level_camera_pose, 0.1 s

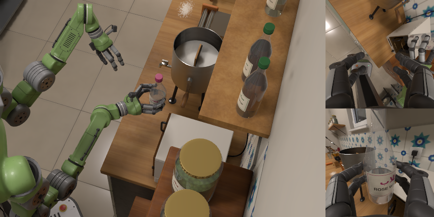R 38 1565 995, 89 6 45, 45 0 -89, 59, tips 18 -37 146, 18 38 146, -18 38 146, -18 -37 146. L -154 1546 1144, 41 87 -27, 55 -47 -69, 70, tips 18 43 146, 18 -43 147, -18 -43 147, -18 42 147. Camera 1946, 3 86 51, 100 -4 0
R509891499589506545545500411059t500500500i500500500m500500500r500500500 L462887536541587473555453431070t500500500i500500500m500500500r500500500

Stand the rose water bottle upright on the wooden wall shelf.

R514878497591505542542500409044t500538486i500448477m500447477r500551478 L461885537543586474556452433071
